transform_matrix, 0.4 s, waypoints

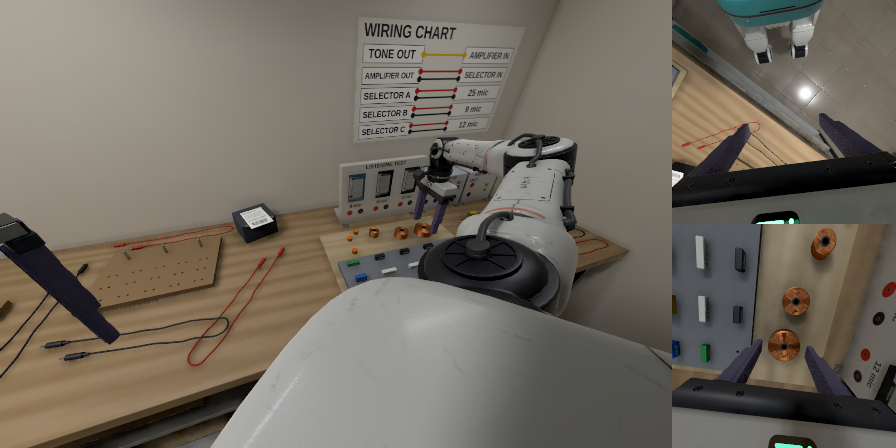R 108 -800 910, 0 0 -100, 69 -73 0, 80. L 372 -19 1142, 0 0 -100, 0 100 0, 128. Base. Head -64 35. Camera 108 -79 1357, 36 -74 -57, -90 -44 0
right matrix: 0.728 0.685 0.001 0.108 0.685 -0.728 -0.004 -0.800 -0.003 0.004 -1.000 0.910; gripper: 0.080
left matrix: -1.000 0.000 0.000 0.372 0.000 1.000 0.000 -0.019 0.000 0.000 -1.000 1.142; gripper: 0.128
base: 0.000 0.000 0.000
head: -1.121 0.607

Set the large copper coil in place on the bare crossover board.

right matrix: 0.727 0.687 0.003 0.108 0.687 -0.727 -0.005 -0.800 -0.001 0.006 -1.000 0.885
left matrix: -1.000 0.000 0.000 0.373 0.000 1.000 0.000 -0.019 0.000 0.000 -1.000 1.142
head: -1.119 0.607
